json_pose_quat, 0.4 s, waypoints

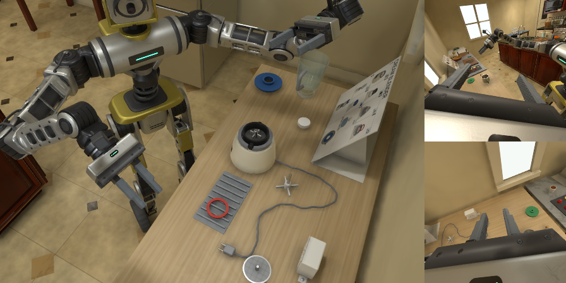R 626 -197 444, 80 32 -51, 36 -93 0, 34. L 463 259 542, 7 -99 -13, -92 -1 -38, 101. Base. Camera 1006 -251 1047, -56 30 -77, 49 87 -1
{"right": {"position": [0.626, -0.197, 0.444], "rotation": [0.094, -0.853, -0.160, -0.488], "gripper": 0.034}, "left": {"position": [0.463, 0.259, 0.542], "rotation": [0.346, 0.437, -0.612, 0.560], "gripper": 0.101}, "base": [0.000, 0.000, 0.000]}

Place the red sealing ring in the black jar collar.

{"left": {"position": [0.470, 0.227, 0.482], "rotation": [0.323, 0.469, -0.659, 0.491], "gripper": 0.068}}
